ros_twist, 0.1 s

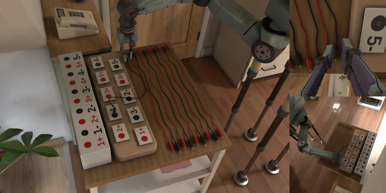R 781 -240 49, 0 -3 -100, 100 3 0, 16. Base. Camera 1041 749 920, -23 -62 -75, -95 30 4

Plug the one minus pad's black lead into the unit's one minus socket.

twist: {linear: {x: 0.002, y: -0.034, z: 0.010}, angular: {x: 0.00, y: 0.00, z: 0.00}}
gripper: {position: 0.016}
cmd_vel: {linear: {x: 0.000, y: 0.000}, angular: {z: 0.00}}
